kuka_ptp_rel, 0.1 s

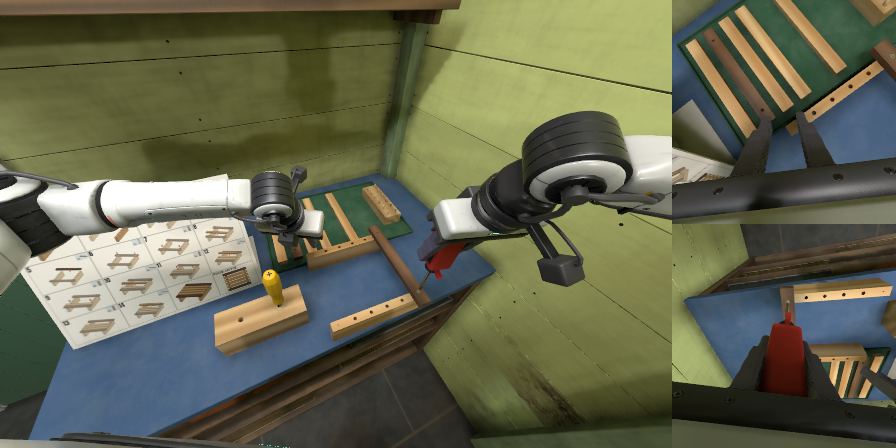R joints 99 50 -89 127 -99 84 -114, 433 -161 1015, 34 7 -94, -20 98 0, 42. L joints 82 36 -93 109 -123 77 75, 524 122 911, 43 -2 -90, -4 -100 0, 37. Torso joints 385. Base. Head 5 45. Camera 151 7 1356, 70 6 -71, 9 -100 0

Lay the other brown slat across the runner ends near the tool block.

R: GRIP(31.8)
L: PTP_REL {A1 -0.25, A2 -0.67, A3 0.51, A4 -4.53, A5 0.29, A6 -0.41, A7 -0.43}
